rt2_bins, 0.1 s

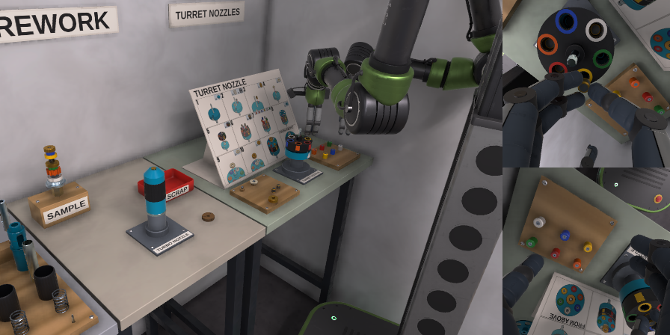R 274 -277 143, 0 0 -100, -36 93 0, 88, tips 0 -53 145, 12 52 147, -12 52 147. L 347 -165 144, 0 0 -100, 44 -90 0, 3, tips 0 10 145, 12 -12 147, -12 -8 145. Base. Camera -11 961 602, 39 -80 -46, -88 -47 6

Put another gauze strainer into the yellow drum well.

0 128 128 128 128 128 128 77 128 128 128 128 128 128 128 128 128 128 128 126 128 128 128 255 128 128 128 128 128 128 128 128 128 128 128 128
